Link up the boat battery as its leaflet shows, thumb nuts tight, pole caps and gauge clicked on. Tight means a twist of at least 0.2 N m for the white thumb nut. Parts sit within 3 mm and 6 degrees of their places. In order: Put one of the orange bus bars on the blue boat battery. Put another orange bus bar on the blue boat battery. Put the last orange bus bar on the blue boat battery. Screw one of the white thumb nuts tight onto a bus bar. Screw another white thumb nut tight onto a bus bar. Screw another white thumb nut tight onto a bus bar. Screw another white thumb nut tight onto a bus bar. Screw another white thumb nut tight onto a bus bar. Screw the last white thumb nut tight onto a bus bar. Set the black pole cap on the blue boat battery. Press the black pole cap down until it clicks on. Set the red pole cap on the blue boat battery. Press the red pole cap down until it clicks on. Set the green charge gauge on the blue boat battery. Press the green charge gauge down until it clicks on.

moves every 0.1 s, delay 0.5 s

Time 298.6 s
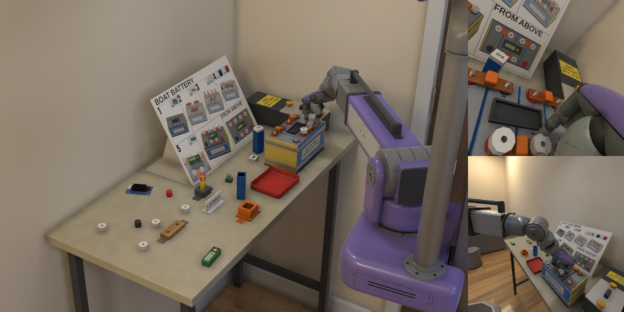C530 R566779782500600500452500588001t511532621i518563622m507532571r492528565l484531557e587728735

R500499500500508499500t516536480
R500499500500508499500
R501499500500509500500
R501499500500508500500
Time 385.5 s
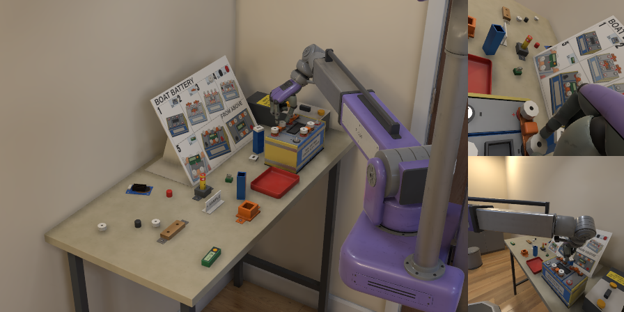C530 R543777783500600499401500489003t514531622i515564622m507533580r492530573l484531563e576727765

R499499500502558500500
R499499500502557500500m500500497r500500497l500501499
R499499500501557500500
R499499500501558499500
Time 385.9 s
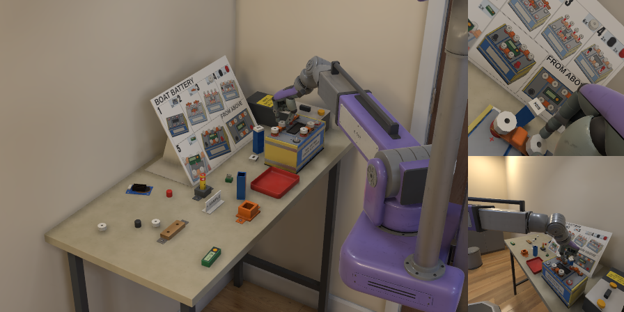C530 R544777783499600499428500569003t514531622i516564623m507532575r492528569l484530559e573727742

R499500500501558499500t505514496i501489498m500501498r500501498
R499500500500559499500t505511497i501492499m500501500l501500501
R499500501500559499500t505508498i501494499m500501502r500501499l501500503
R499500501500559499500t504509498m500500505r500501501l500500504
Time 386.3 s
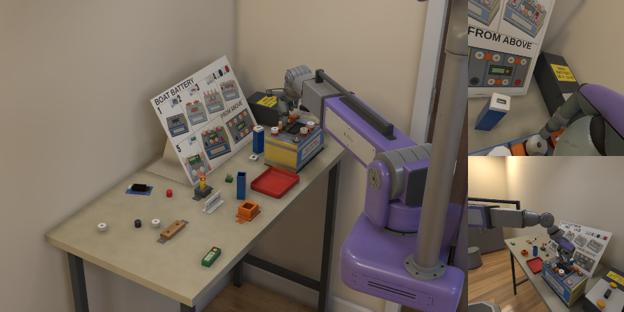C530 R544777783499600500506500600002t513531622i516564622m507532571r492528566l483531557e556727732

R499500501500559499500
R499500501499560500500t505510497i500494499m500500504r499501502l500500504
R500500501499550500500t503506498i500496499m500500501r500500501l500500502
R500498501499527500500t500501500i500499500m500500498r500500499l500500499
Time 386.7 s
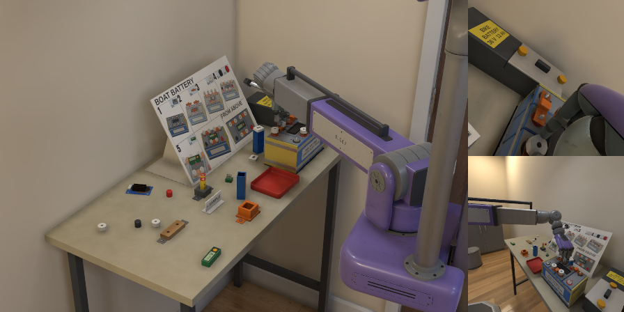C530 R543777783500600500580500560003t514530622i516564623m507533571r492529565l483531557e536727741

Rt500499500i501500500m500500498
Rt500498500m500500498
Rt500498500i500501500
Rt500498500
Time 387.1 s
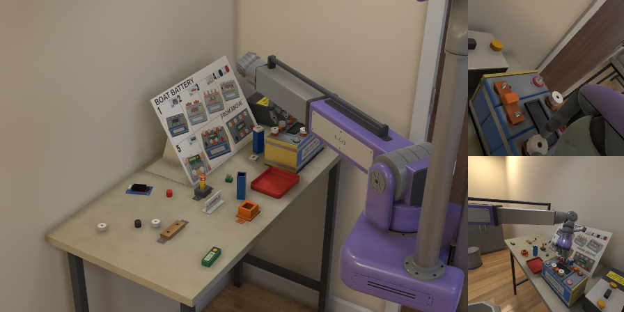C530 R543777783500600500598500481003t514531622i515565623m507533576r492530569l483531561e527727762

Rt500496500i499504500
R500499500500498500500t500496500i500504500
R501498499500480499500
R501497499500458499500t501499500i500501500m500500505r500500504l500500502
R501497498501446500500m500502508r499501507l501499506
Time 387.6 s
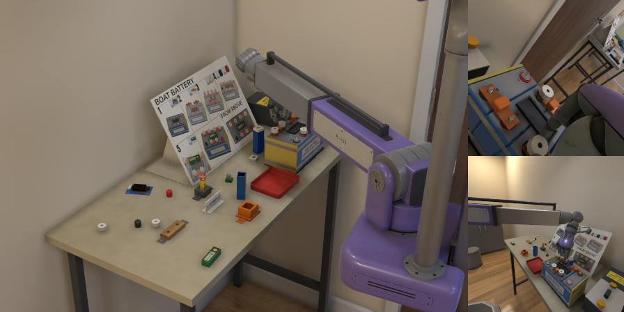C530 R543777783500600500597500474007t514529622i516567623m507533574r492530567l482531559e527727764

R501498498501443500500r499501507l500500506
R500498498501442500500m500501503r499501506l500501508
R501498499501442500500m499501503r500501503
R501498499501442500500m499501503r500501503l500502504
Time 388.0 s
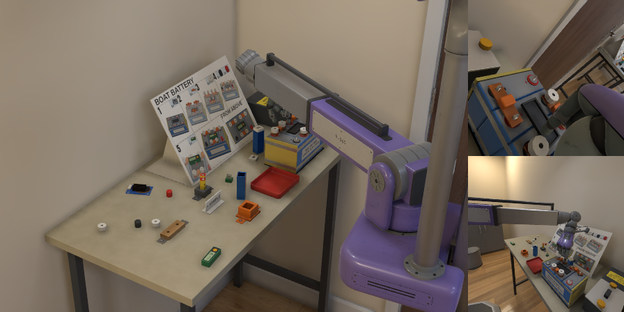C530 R543777783500600499600500505012t514525622i516570623m507533574r492529568l482531559e528726756

R502499500502443501500l500501502
R501499500502443501500m500501503l500501502
R501498500501444501500m500501503
R501498500501444501500
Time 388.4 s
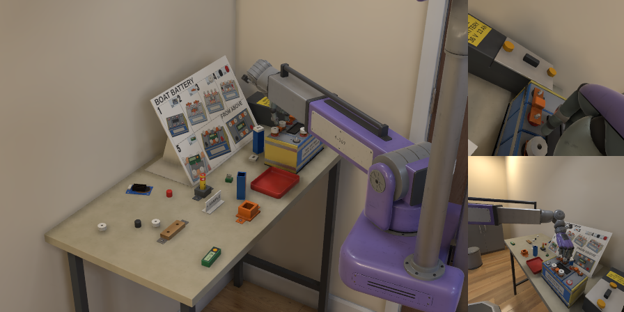C530 R543777783501600499561500579013t514525622i515570623m507534581r491531576l482531568e541726737

R501499500501445501500
R501499499500445501500
R501499499499443501500
R501499500499442501500
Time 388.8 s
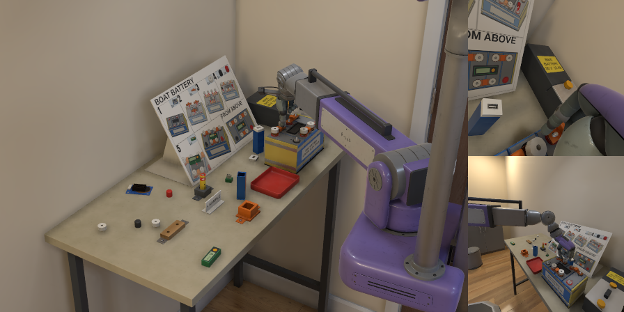C530 R543777783501600500481500598013t514525622i515570623m506536585r491532578l482532570e561726733

R501499501499441501500
R500499500499442501500
R500499500499442501500t501501500i500499500
R500500500499441500500t501504500i500496500
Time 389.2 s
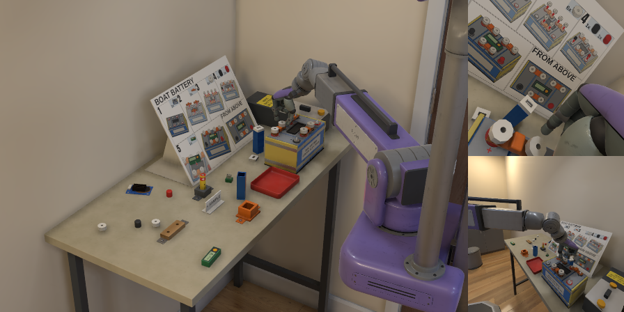C530 R543777783501600501415500552014t514525622i515570623m506536586r491532578l482532570e574726747

R500502499499442499500t500505500i500494499
R500501499499455499500t500505500i500494499
R500500500499476499500t500505500i500501500
R501499499499489500500t500502499i500499500
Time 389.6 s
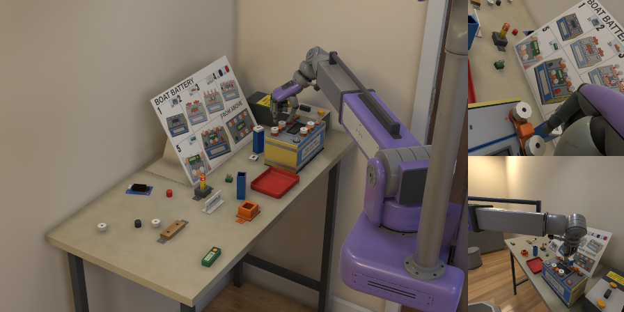C530 R543777783500600501405500468013t514525622i515570623m506536586r491532578l482532570e574726770

R501499499499495500500t501506498i501494499m500499498r500499497l501500499
R500499499500513500500t501510496i502487497m500498496r500499496l501499496
R500500499500538500500t501511496i502487497m500498496l502499496
R501499499500554500500t501511496m500498496r500499496l502499496
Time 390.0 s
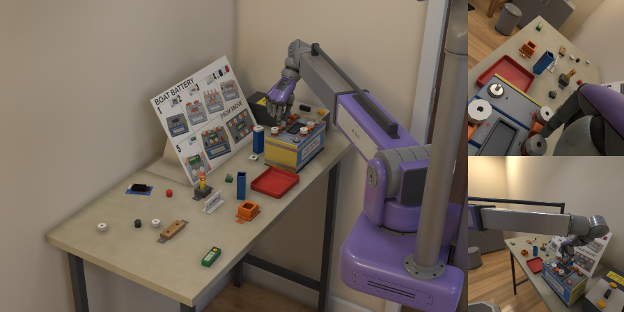C530 R543777783500600501443501418007t515530622i515566623m506536586r491532578l482532570e562727783

R501500500500559501500m501498496r500499496l501500496
R501500500500560501500m501499496r500499496l501499496
R500500499501558501500t502506498i501494499m500499496r500499496l501500497
R500500499501559501500t502505499i500495499m500499496r500499496l500500498
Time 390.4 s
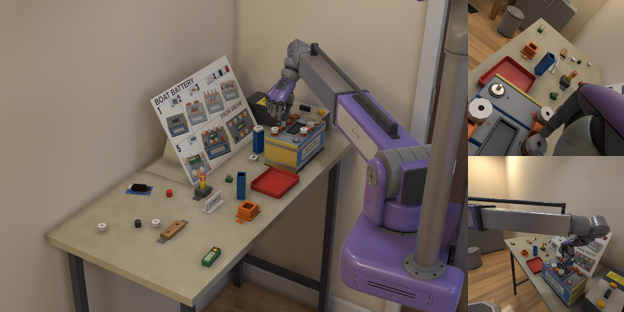C530 R543777783500600500426500433004t515531621i516564622m506535583r491531575l483531566e567727780

R500499499501559501500
R499499499502559500500m500500499r500500497l500501501
R499499500502558500500
R500499500502557500500t502507498m500501500
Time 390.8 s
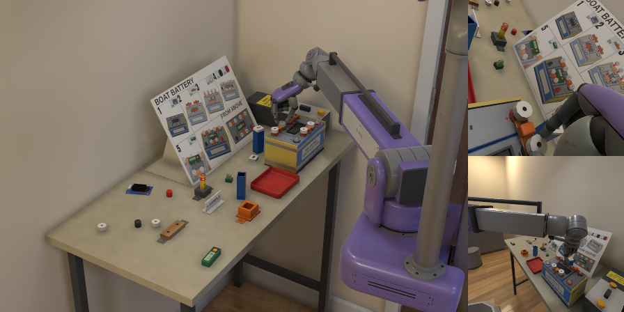C530 R543777783500600499401500514003t514531621i516564622m507533579r492530571l484530562e576727759

R500499500501557499500
R499499500501557499500
R499499500501558499500t502506498i501496499
R499500500501559499500r500500499l500500502
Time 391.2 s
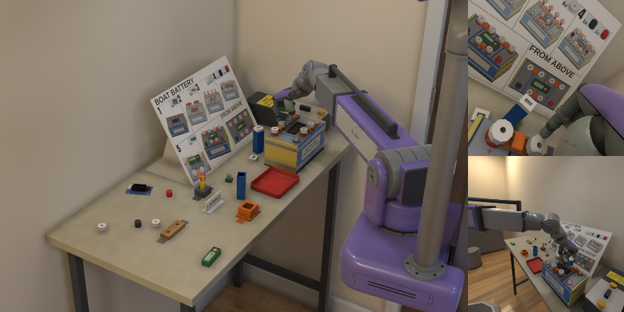C530 R543777783499600500447500585004t514530622i515564622m507533577r492529569l483531561e569727738

R499500500500559499500m500500501
R499500500500560499500
R499500501500559499500
R499500501499558499500t504506499
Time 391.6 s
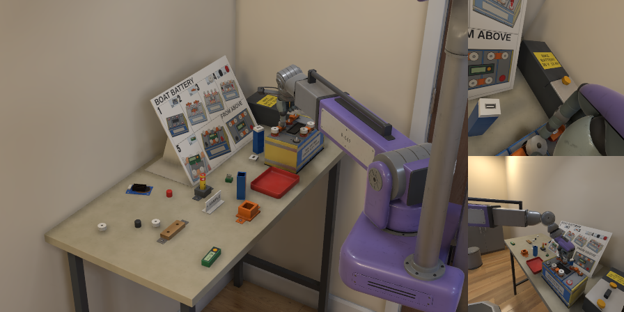C530 R543777783499600500529500596004t514531621i516564622m507533576r492529569l483531561e550727732

R499500501499559499500
R500499501499549500500t502503500i500497500r499500500
R500498501499525500500t500499500i500499500r499500500l500500501
R501497500i500499500r500500499l500500499
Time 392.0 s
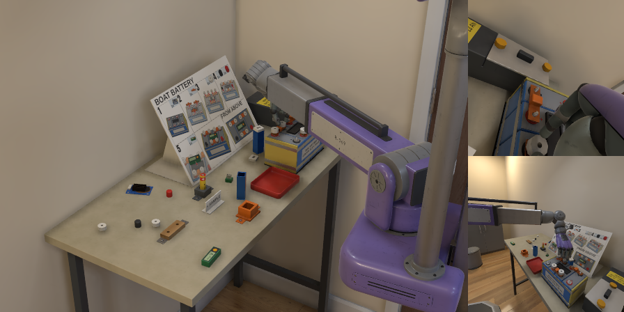C530 R543778783499600501592500539004t514531621i516565622m507533577r492529569l483531562e532727746

Rr501500499l500500499
R500499500l501500500
hold
Rl500500501
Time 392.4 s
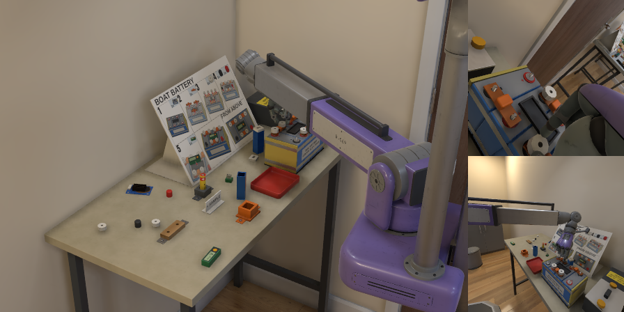C530 R543777783500600501597501475004t514531621i516566623m507533577r492529570l483531562e527727763

R500499499500489500500
R500498498500466499500
R501497498500449499500i501499499
R501497498500444500500
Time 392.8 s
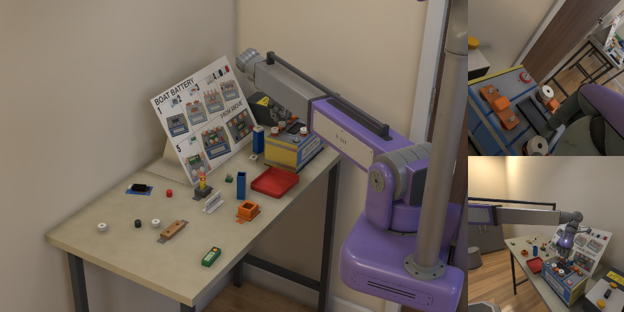C530 R543777783500600500597500474005t514530621i516566623m507533577r493529569l483531561e527727764

R501498499501442500500
R501499499501442500500t500496500i499503500m500501503r499500503l500501502
R501499499501443500500i499504501m500502504r499501506
R501499499502442501500m499502505r499501507l500500506
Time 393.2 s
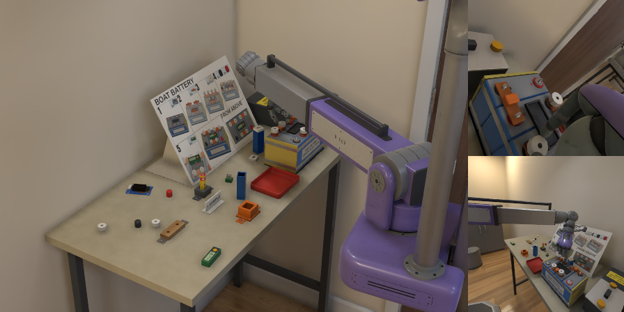C530 R543777783500600500598500518004t514530621i516565622m507533577r493529569l482531562e529726752

R501498500502443501500t501498501i499502501r499502505l500501507
R501498500501444501500m500501503r500501503
R501498500501446501500m500501503
R501499500501445501500
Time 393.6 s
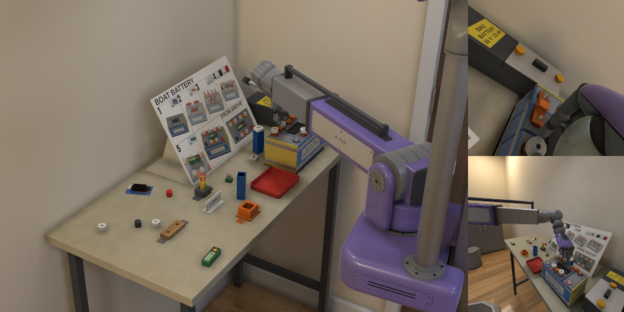C530 R543777783501600499550500587008t514528621i516567622m507534580r492529572l482532563e544726735

R501499500500444501500m500500502l500500501
R501499500499443501500m500500502l500500501
R501499500499443501500
R500499500499443501500
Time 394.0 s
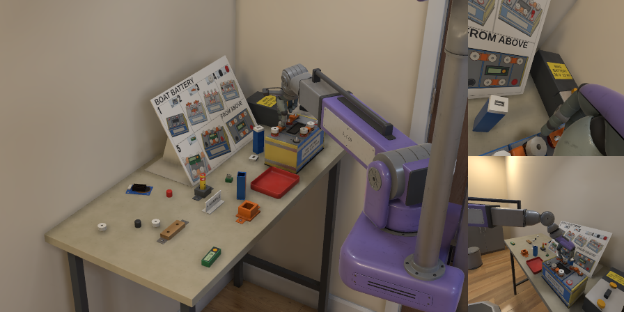C530 R543777783501600501469500595012t515526622i515569623m506536584r491531578l482532569e563726734

R500499500499442501500
R501499500499442501500
R500499500498442500500t500503500i500496500
R500501500499443499500t500506500i501494500
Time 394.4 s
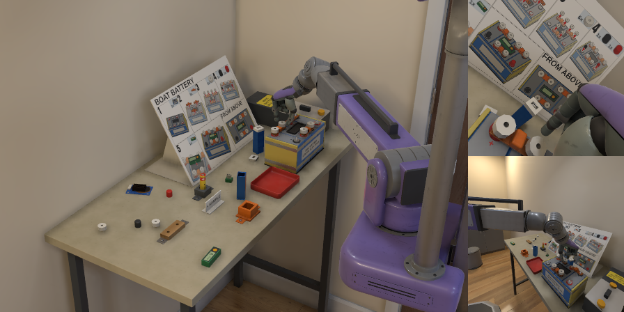C530 R543777783501600501408500540012t515526622i515569623m506536586r492531578l482532570e575726750

R500501500499449500500
R500500499498467500500t500501500i500499500
R500500499499484499500t501505498i501494499m500500499r500500499l501500500
R501500499499493499500t501507497i501493499m500499496r500499496l501499497
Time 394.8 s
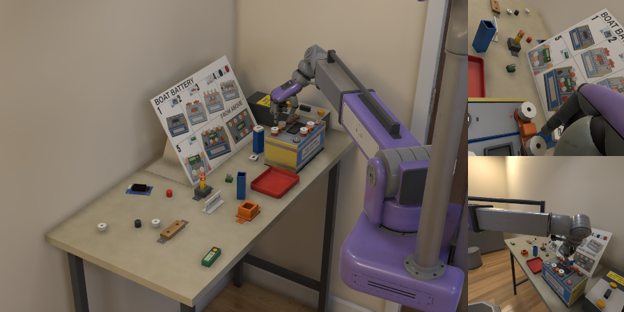C530 R543777783500600501410500456011t515526622i515568623m506536586r492531578l482532570e572726773

R501500499499504500500t500508497i501492498m500498496l501499496
R500500500500528500500t500507498m500498496r500499496
R501500499500549500500m500498496r500499496l501500497
R501500499500559501500m500499496r500499496
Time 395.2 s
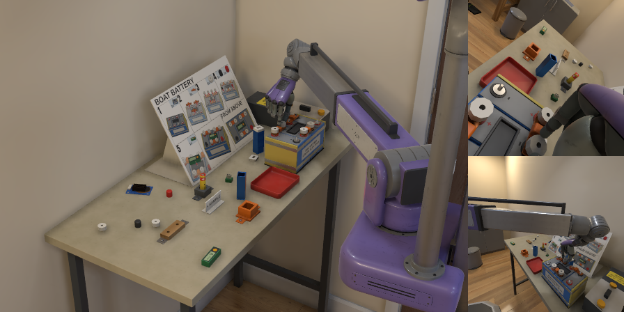C530 R543777783500600501444500417007t515529622i515565623m506536586r492531578l482532570e562727783

R500500499500559501500
R500499499501559501500
R500499500501559501500t503507498i501493499m500500498r500500497l501500499
R500499499501560501500
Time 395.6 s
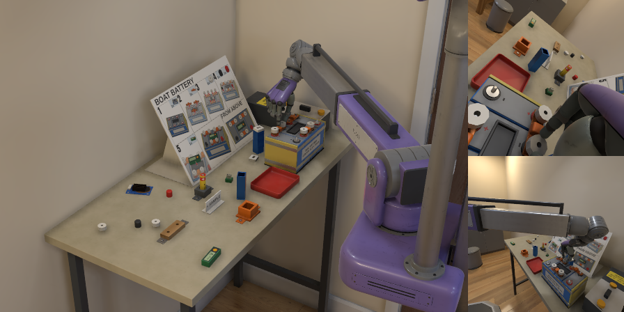C530 R543777783500600500418500442004t514531621i515564622m506534582r492530574l482531566e569727777

R500499499501559500500
R500499500502557500500
R500499500502557500500
R500499499502558500500
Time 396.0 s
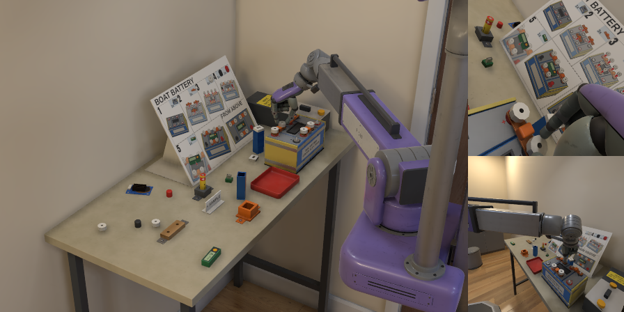C530 R543777783500600499404500526004t514530621i516564622m506534579r492529571l483531564e576727755

R500500500502557500500
R499500500501557500500
R499500499500559499500
R499500499500559499500
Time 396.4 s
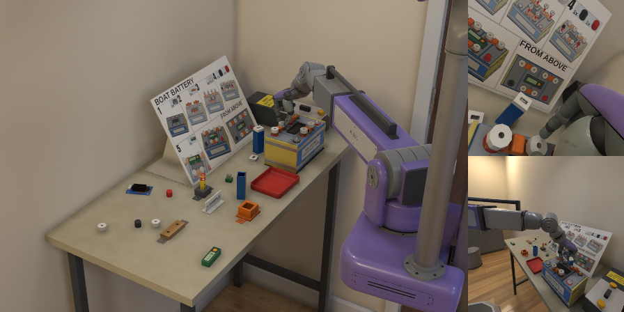C530 R543777783500600500458500591003t515531621i516564622m507534577r492529570l483531563e566727736

R499500500500559499500
R499500500500559499500
R500500500500560499500
R500501499499560500500t505505499
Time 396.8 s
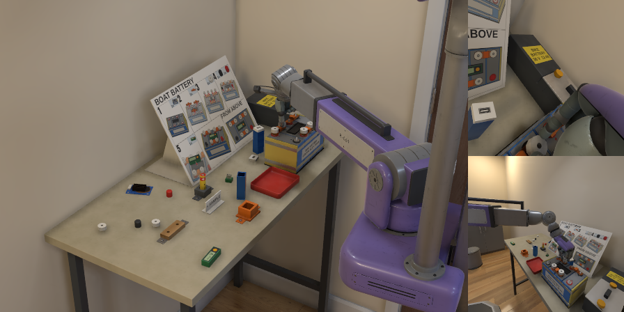C530 R543777783499600500541500591003t514531621i516564622m507534577r492529570l483531563e547727733

R500502499499556500500t504503500i500495499
R499501500499535500500t501500500i500499500r500500499
R500500500t499498500i500503500r500500501l500500501
Rt499497501r499500500l499500500
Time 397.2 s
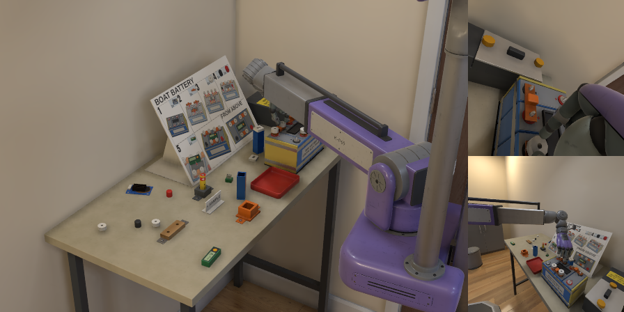C530 R543777783500600501596500527001t513532621i516563622m506534577r492529570l483531563e530727749

Rt500496501i500504501r500500499l501500500
Rt500496501r500500499l501500500
Rt500496500i500504500l501500500
R500500499500497500500i499503500
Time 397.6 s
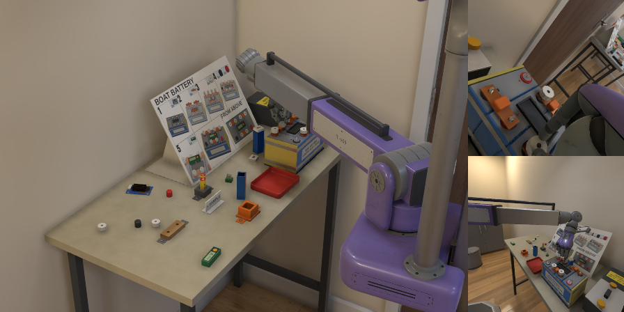C530 R543777783500600501597500475000t514534620i516561622m506534577r492529570l483531563e527726763

R500498500500479500500
R500497499500459499500i500502500
R500497498500449499500i500501499m500500501r500500501
R500498499500448500500t501498501i500501500m500501503r500501503l500500503
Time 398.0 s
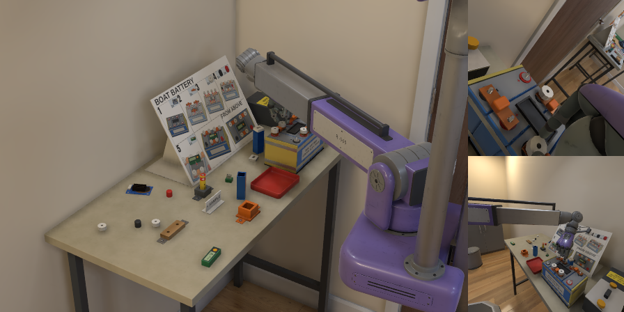C530 R543777783500600500597500475005t513530621i516565623m506534577r492529570l483531563e527727764

R501499499501448500500t501497501i499501500l500500504
R501499499501448500500m500501503r499501503l500500505
R501498499501448500500t501498501i499501500m500501503r499501503
R501498500501448501500m500501503r499501503
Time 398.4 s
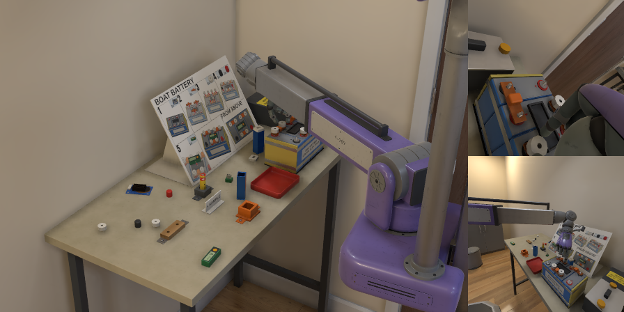C530 R543777783501600500597500525007t513529621i516568623m506534578r492529571l483531563e529726751

R501499500501448501500m500501503r500501503l500501502
R501499500501448501500m500501503l500501502
R501498499501448501500r500500501l500501502
R501498500501449502500m500501502l500501502
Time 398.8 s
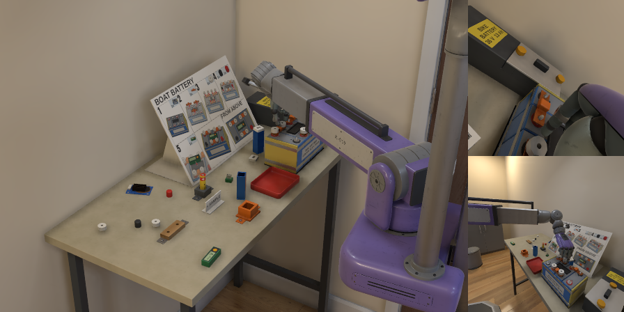C530 R543777783501600499551500586011t514526622i515569623m507535581r492531575l482531567e543726735

R501498500501448502500m500500502
R501499500500448501500
R501499500500448501500
R501499500499447501500
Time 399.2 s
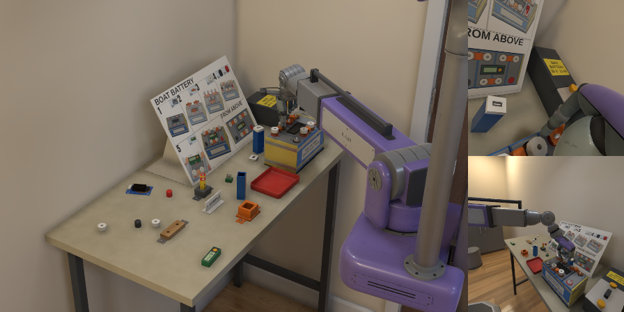C530 R543777783501600500476500597012t515525622i515569623m507536585r492532578l482532569e562726733

R500500500499448500500
R500501501499451500500
R500504500499470501500
R500507500499489501500t500503500i500499500
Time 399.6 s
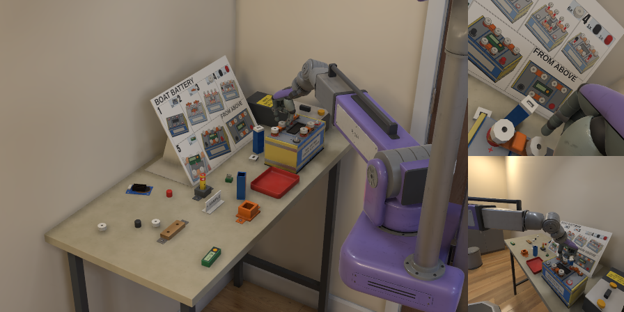C530 R543777783501600501415500552013t515525622i515569623m507536587r491532578l482532570e574726746

Rt500506500i500496500
R501501499
Rt500502500i500495500
Rt501500499i501495499
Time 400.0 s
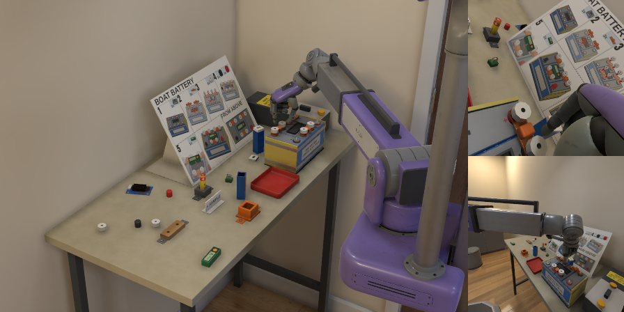C530 R543778783500600501400500491013t515525622i515569623m507536587r491532578l482532570e575727764

Rt501507498i501493499
Rt503521492i503481495m500499497r500499496l501500498
R500499499t504532485i505470489m500498496l501499496
R500499499500503500500t504532485i506469488m500498496r500499496l502499496
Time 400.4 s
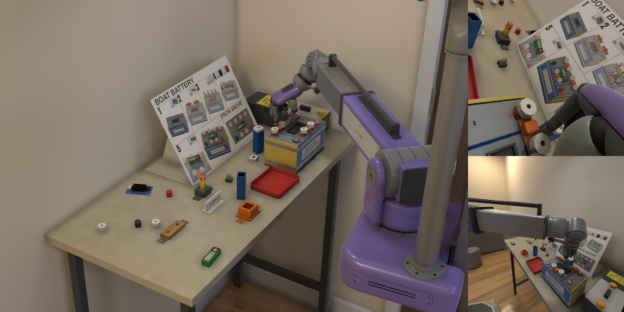C530 R543779783500600500401500489007t514529622i515566623m507536587r491532578l482532570e576729765

R500499499500517500500t502523491i503478493m500498496r500499496l502500496
R500499499500529500500i503479494m500498496r500499496l502500496
R500499499501525500500t504519493i503484496m500499496r500499496l501499496
R500499500501514500500m500499496r500499496l500499496
R500499500500509500500t509519493i502482495m500499496r500499496l500499496
R500499500500508500500m500499496r500499496
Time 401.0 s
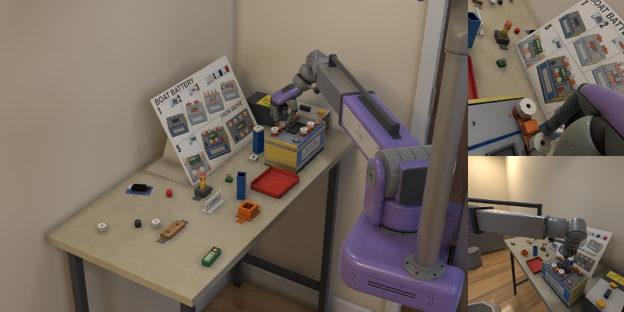C530 R543780783500600500400500494003t515531622i516563622m507534583r492531575l483531566e576729762

R500499500500508500500i501482495m500499496r500499496l501500498
R500499500501507500500t510520493m500499496r500500496
R500499500501508500500t510521492i501481494m500500497r500500496l500501499
R500499500500508500500t511521492i501482495m500500497l500501499
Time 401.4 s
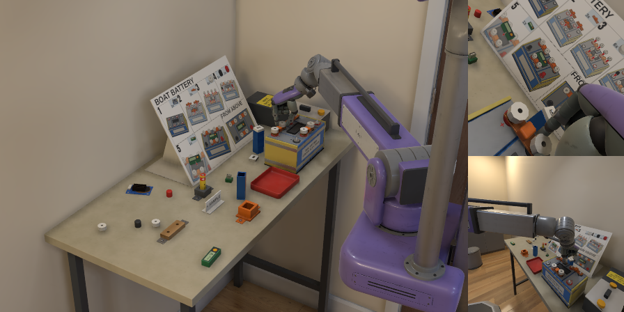C530 R543780783500600500403500524002t510531621i517564623m507533578r492529571l483530561e576729755

R500499500500508500500t511520493i501483496m500501498r500500497
R501499500500508500500t511521492i502483495m500501498r500500497
R501499499500508500500
R500499499500508500500t511519493i502485496
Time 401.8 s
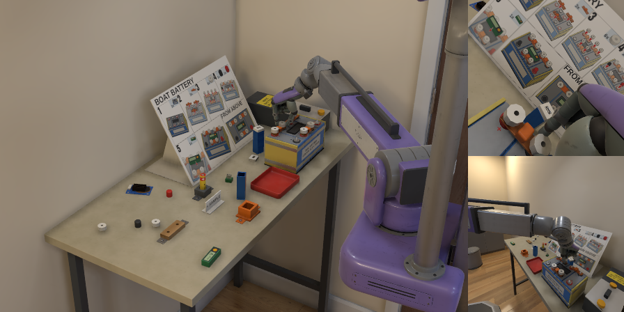C530 R543779783500600500406500535002t511531622i517563623m507531573r492528567l484530558e576729751

R500499500501508500500t511521492i502483495
R500499499501508500500t512530486i504474491r500501499
R500499499500509500500t513536482i505468487
R500499500500509500500t513537480i506466486
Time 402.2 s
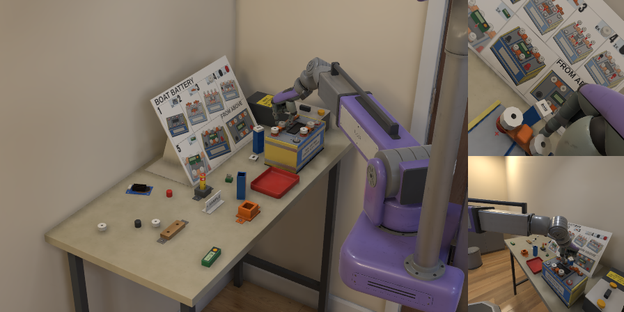C530 R543779783500600500411500546003t512530622i516563622m507532570r492528564l483531556e575729749

R501499500500508500500t514537480
R501499499500507500500t515536481i506468487
R500499500500505500500t515532484i504471489
R500499500t515527488i503476492
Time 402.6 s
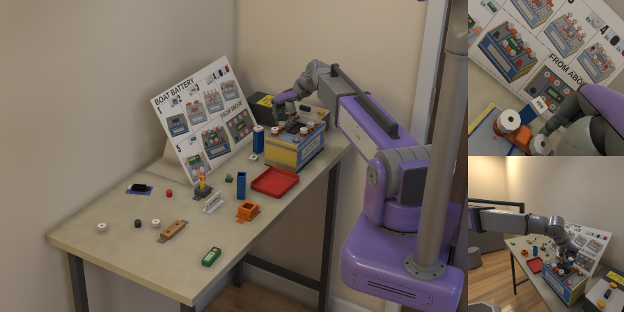C530 R543780783500600500417500555003t511531622i516563622m507533570r492529564l483531556e574729745

Rt515523490i502482494
Rt514520492i501484495
R500499499t509514495i500489497
Rt503505499i501496499
